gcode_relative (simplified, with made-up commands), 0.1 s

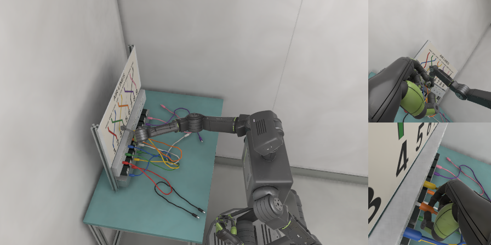R 668 -312 161, 35 1 -94, -23 -97 -10, 3, tips 19 33 107, 19 56 108, 7 45 62, -10 44 56, -22 42 51. L 210 181 249, 8 -99 9, -87 -11 -49, 17, tips 17 -25 106, 17 -69 108, 6 -44 75, -10 -40 66, -21 -39 59. Base. Camera 370 875 1746, 1 -64 -77, -100 0 -2

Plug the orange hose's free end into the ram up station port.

T1 G91 G1 X1.8 Y-0.1 Z0.0 A1.5 B-0.8 C1.0 S0.0
T1 M100 (thumb) 0.9 2.1 -2.1
T1 M100 (index) 0.9 -2.0 -2.1
T2 G91 G1 X-0.4 Y-0.2 Z0.1 A0.0 B0.0 C0.0 S17.0
